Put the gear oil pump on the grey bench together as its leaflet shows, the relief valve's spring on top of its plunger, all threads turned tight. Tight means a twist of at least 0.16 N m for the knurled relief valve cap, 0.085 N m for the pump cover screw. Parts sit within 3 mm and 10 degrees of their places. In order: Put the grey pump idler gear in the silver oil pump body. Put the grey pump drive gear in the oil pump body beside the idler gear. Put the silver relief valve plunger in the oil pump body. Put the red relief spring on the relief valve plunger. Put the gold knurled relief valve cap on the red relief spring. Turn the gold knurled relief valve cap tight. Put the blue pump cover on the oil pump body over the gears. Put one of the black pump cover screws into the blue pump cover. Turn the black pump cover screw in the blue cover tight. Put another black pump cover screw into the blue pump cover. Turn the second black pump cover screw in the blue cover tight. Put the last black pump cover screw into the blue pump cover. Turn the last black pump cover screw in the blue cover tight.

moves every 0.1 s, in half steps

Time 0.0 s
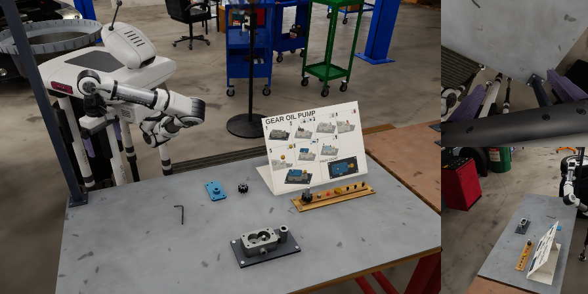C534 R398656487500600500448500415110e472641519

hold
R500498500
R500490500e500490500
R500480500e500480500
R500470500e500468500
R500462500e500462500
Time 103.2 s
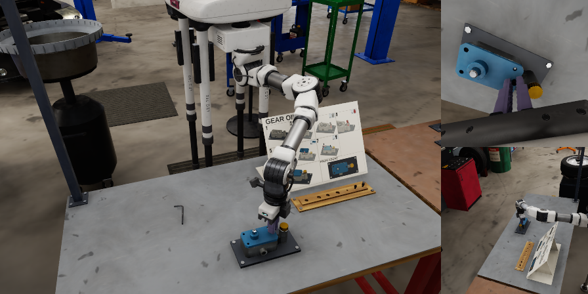C534 R536702432500600500568500574009e572623512

R500500500501630502500
R500500500501630502500
R500500500501628502500
R499500498501628502500
R499500498501628502500
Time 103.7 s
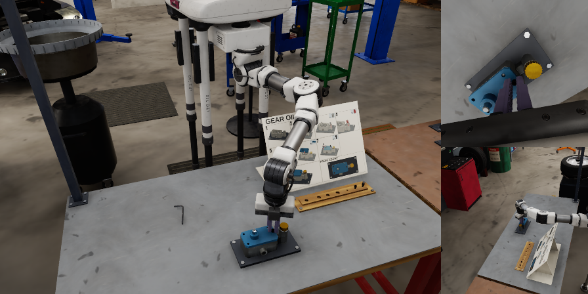C534 R536702432500600501596500472009e573626512

R499500498501628502500
R499500498499628502500
R499500498501628502500
R499500498501628502500
R500500500501628502500
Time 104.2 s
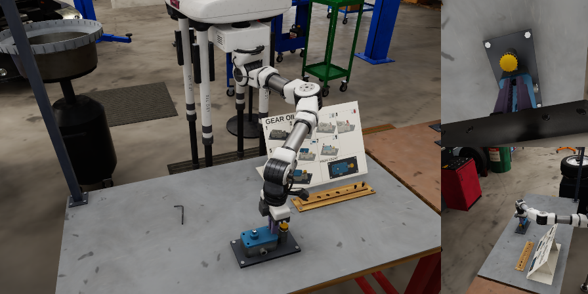C534 R536702432500600500519500402009e573628512

R500500500501628502500
R500500500501628502500
R500500500501630502500
R500500500501630502500
R500500500501628502500
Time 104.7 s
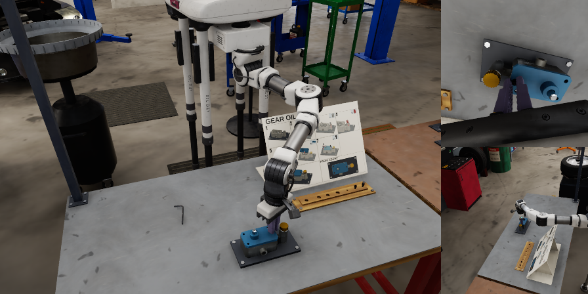C534 R536702432500600500427500431009e574630513

R500500500500628500500
R500500500500628500500
R500500500500620500500
R500500500500580500500
R500500500500534500500
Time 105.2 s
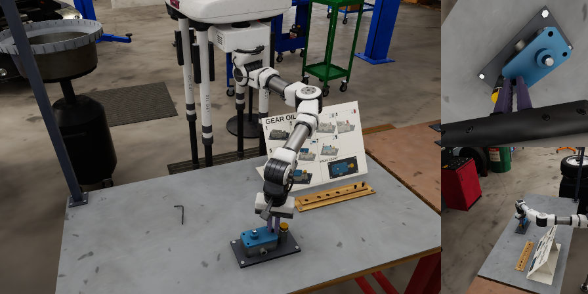C534 R536702432500600500403500525009e574631513

hold
hold
R500500500500500500510
R500500500500500500508
hold
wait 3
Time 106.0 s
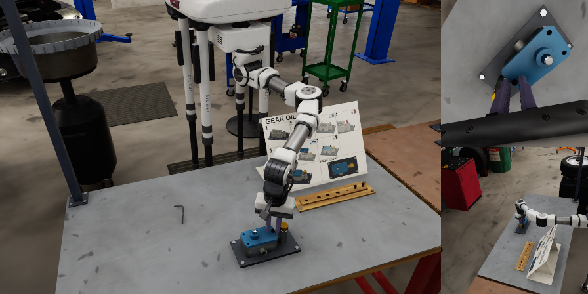C534 R536702432500600500403500525017e574631513

R500500500500492500500
R500500500500450500500
R500500500500406500500
R500500500499378498500
R500500500499372498500
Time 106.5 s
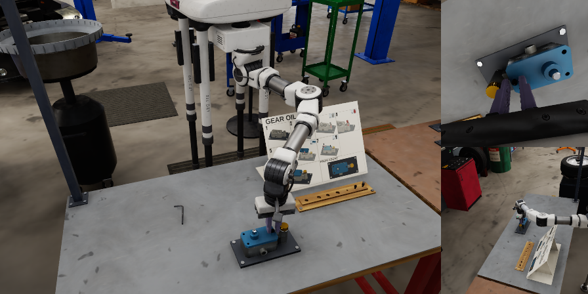C534 R536702432500600500404500473017e574631513

R498500501500370500500
R500500500500372500500
R500500500500372500500
R500500500499372498500
R500500500499370498500
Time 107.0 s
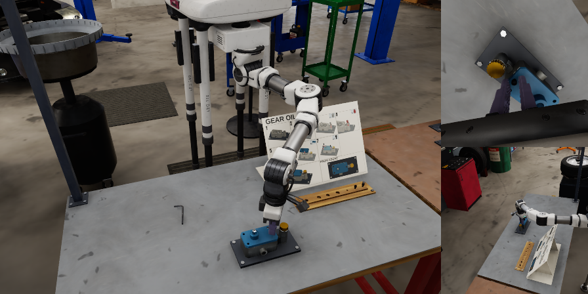C534 R536702432500600500481500402017e574630513

R500500500499370498500
R500500500500372500500
R500500500500372500500
R500500500499372498500
R500500500499372498500
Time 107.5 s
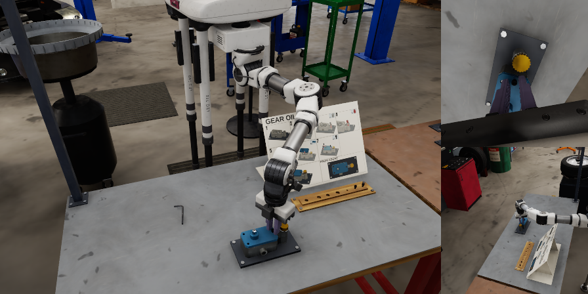C534 R536702432500600500580500439017e573628512

R500500500499372498500
R500500500499370498500
R500500500499370498500
R500500500498372499500e495480497
R500500500498372499500
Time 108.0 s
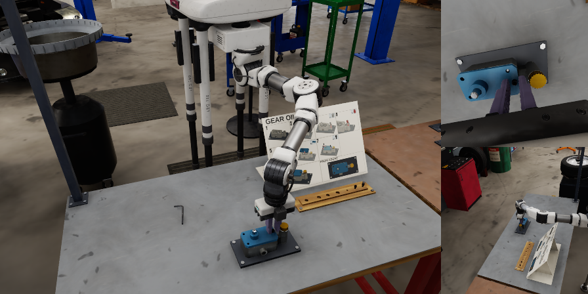C534 R536702432500600500590500544017e572625512

R500498500499372498500
R500500500500370500500
R500500500500372500500
R500500500499372498500
R500500500499372498500
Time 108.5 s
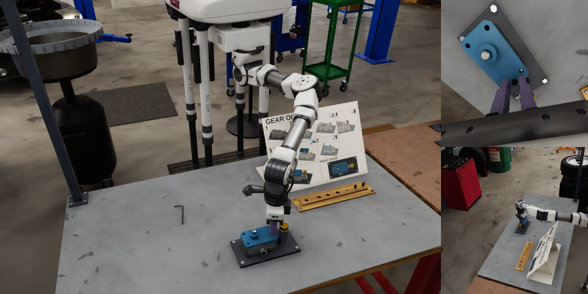C534 R536702432500600500501500600017e571621512

R500500500499370498500
R500500500500378500500
R498500501500420500500
R500500500
hold
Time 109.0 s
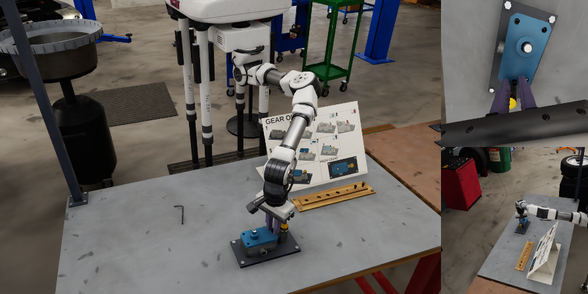C534 R536702432500600500429500570017e570618511

R502500499500500500500
hold
hold
R500500500500500500483
hold
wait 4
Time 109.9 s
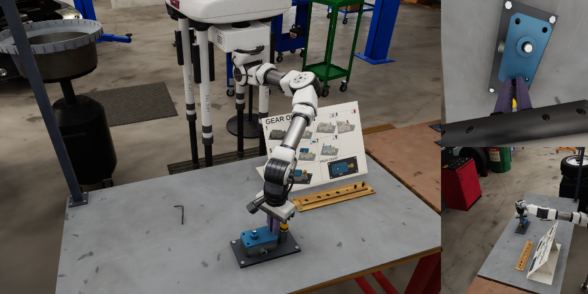C534 R536702431500600500429500570008e570618511

R500500500500526500500
R500500500500574500500
R500500500501612502500
R500500500501626502500
R500500500501628502500
